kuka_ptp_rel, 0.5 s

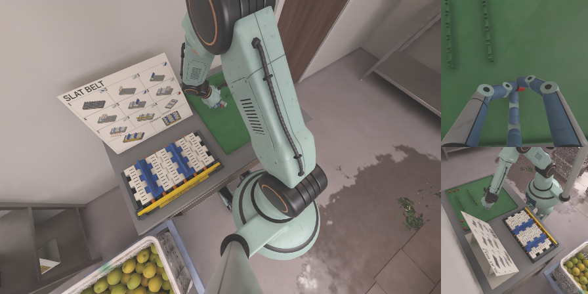R joints -3 32 111 -53 42 -91, 440 -104 856, 1 -53 -85, -75 55 -36, 5, tips 0 -3 144, 13 5 145, -13 6 145. Torso joints 258. Base. Head -34 68. Camera 21 178 1481, 32 -21 -92, -55 -83 0

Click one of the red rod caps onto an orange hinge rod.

PTP_REL {A1 -10.97, A2 3.10, A3 -10.31, A4 22.95, A5 10.86, A6 -22.67}
GRIP(0.0)
SET_index({index_x -1.7, index_y 1.3, index_z -0.1})
